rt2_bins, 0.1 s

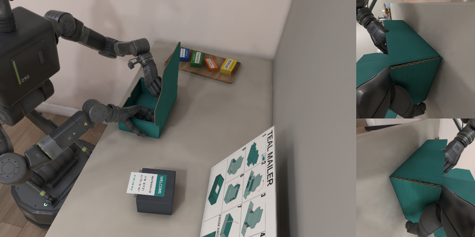R 550 65 830, 77 10 -63, -17 98 -6, 45, tips 15 16 124, 21 77 125, 4 76 125, -13 77 122, -28 80 109. L 507 295 831, 75 21 -63, -22 97 6, 46, tips 15 -16 124, 21 -77 125, 4 -77 125, -12 -77 122, -28 -79 109. Base. Camera 978 -587 1674, -29 64 -71, 89 45 4

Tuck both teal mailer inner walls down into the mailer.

0 126 133 145 125 138 123 135 128 128 128 128 128 128 128 128 128 128 128 128 128 128 128 128 127 135 129 136 136 134 128 128 128 128 128 128 128 128 128 128 128 128 128 128 128 128 128 128
